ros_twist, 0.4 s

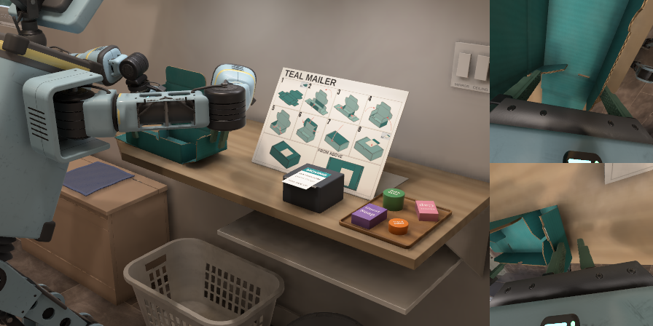R 544 -202 79, 0 30 -95, 0 -95 -30, 24. L 530 99 61, 18 -3 -98, -98 0 -18, 110. Base. Camera -672 -1470 738, 67 64 -38, 68 -73 -2

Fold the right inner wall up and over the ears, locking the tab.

right_twist: {linear: {x: -0.001, y: 0.092, z: 0.076}, angular: {x: -0.67, y: -0.02, z: 0.00}}
right_gripper: {position: 0.052}
left_twist: {linear: {x: 0.000, y: 0.000, z: 0.000}, angular: {x: 0.00, y: 0.00, z: 0.00}}
left_gripper: {position: 0.110}
cmd_vel: {linear: {x: 0.000, y: 0.000}, angular: {z: 0.000}}
